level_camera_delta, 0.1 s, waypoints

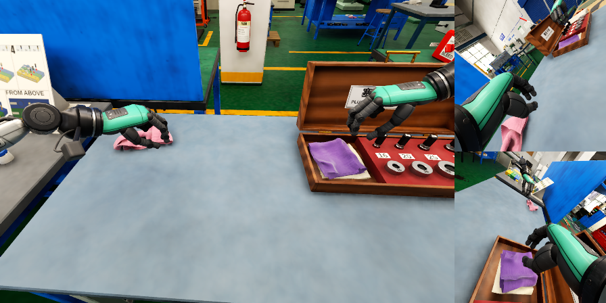R 320 299 372, -27 96 -2, -93 -25 25, 25, tips 15 28 124, 24 68 125, 6 67 125, -10 40 65, -22 39 59. L -177 334 386, 34 90 25, -73 43 -53, 10, tips 17 -35 124, 25 -61 126, 6 -59 126, -10 -40 64, -21 -39 57. Base. Head 4 36. Camera 444, -1 70 72, 100 1 0

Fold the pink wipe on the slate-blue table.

R494496497495506504499t500503499i500499500m500499499r500499500l500499500 L496501504499500501513t500508500i500495500m500493499r500500502l500501502 B500500500 E499499
